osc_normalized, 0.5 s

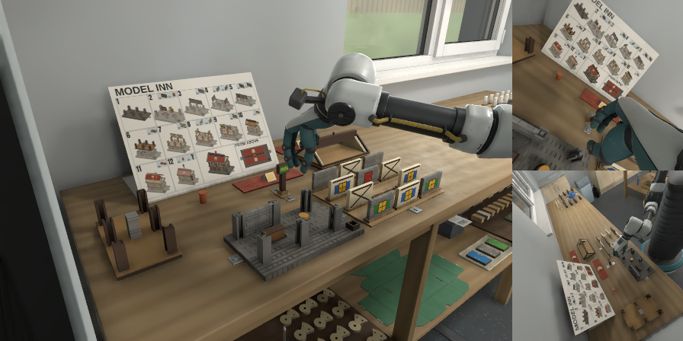R 564 -353 117, 4 -1 -100, 74 -67 4, 19, tips 15 30 125, 24 64 126, 7 64 125, -10 40 66, -21 39 59. Base. Camera 456 328 400, 26 -88 -40, -96 -28 -2

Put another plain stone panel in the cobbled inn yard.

[-0.375, -0.619, -0.014, 0.009, 0.024, 0.027, 0.61, 0.000, 0.000, 0.000, 0.000, 0.000, 0.000, 0.000, 0.000, 0.000, 0.000, 0.000, 0.000, 0.000, 0.000, 0.000, 0.000, 0.000, 0.000]
